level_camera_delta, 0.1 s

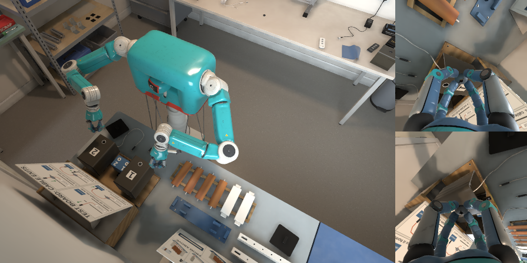R -522 1101 692, -13 93 -34, 94 0 -34, 18, tips 0 -15 122, 16 0 122, 0 16 122, -16 0 123. L -183 1107 492, -23 94 -26, 73 -1 -68, 19, tips 0 15 122, 16 0 122, 0 -17 122, -18 0 122. Base. Camera 1337, 1 85 53, 100 -2 0

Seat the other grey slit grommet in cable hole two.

R510502484516501495485t500502499i497498498m499494497r506498497 L464502512512503489485t500495497i496502498m501508497r507502497 B500500500
